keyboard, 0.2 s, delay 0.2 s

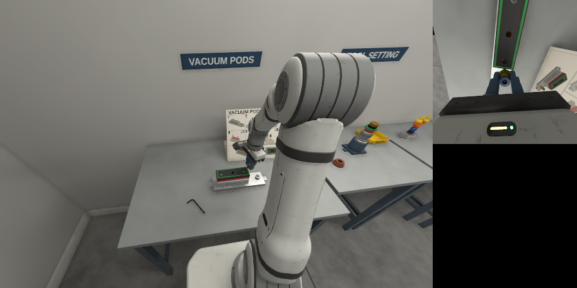R 162 567 482, -1 100 0, -38 0 93, 23. Base. Camera 691, 0 67 75, 100 0 0

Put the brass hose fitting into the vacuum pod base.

> d10 f26 w1 x23
